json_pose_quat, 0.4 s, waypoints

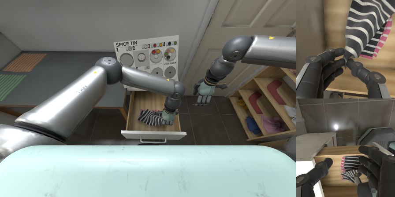R 435 -290 876, 1 0 -100, -100 0 -1, 52, tips 0 -36 144, 23 34 147, 0 34 147, -23 34 147. L 354 -123 718, -6 0 -100, 100 -3 -6, 0, tips 0 10 144, 23 -11 147, 0 -8 145, -23 -11 147. Base. Head 0 58. Camera 123 -3 1373, 53 0 -85, 0 -100 0
{"right": {"position": [0.435, -0.290, 0.876], "rotation": [0.001, -0.709, 0.706, -0.004], "gripper": 0.052, "thumb": [0.000, -0.036, 0.144], "index": [0.023, 0.034, 0.147], "middle": [0.000, 0.034, 0.147], "ring": [-0.023, 0.034, 0.147]}, "left": {"position": [0.354, -0.123, 0.718], "rotation": [0.022, -0.716, -0.697, 0.022], "gripper": 0.000, "thumb": [0.000, 0.010, 0.144], "index": [0.023, -0.011, 0.147], "middle": [0.000, -0.008, 0.145], "ring": [-0.023, -0.011, 0.147]}, "base": [0.000, 0.000, 0.000], "head": [0.000, 1.012]}

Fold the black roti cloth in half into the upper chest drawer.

{"right": {"position": [0.435, -0.290, 0.875], "gripper": 0.053, "thumb": [0.000, -0.036, 0.145], "index": [0.023, 0.034, 0.146], "middle": [0.000, 0.034, 0.146], "ring": [-0.023, 0.035, 0.146]}, "left": {"position": [0.350, -0.122, 0.725], "rotation": [0.025, -0.717, -0.696, 0.023], "thumb": [0.000, 0.006, 0.143], "middle": [0.000, -0.002, 0.143]}, "head": [0.002, 1.012]}
